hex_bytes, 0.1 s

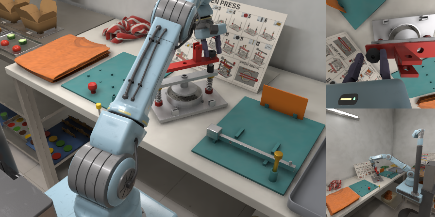R 143 548 1068, 18 93 -31, -88 1 -48, 41. Base. Camera 1580, -1 59 81, 100 2 0

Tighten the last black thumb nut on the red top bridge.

8067FF7FC8017C47FC6EB800800800
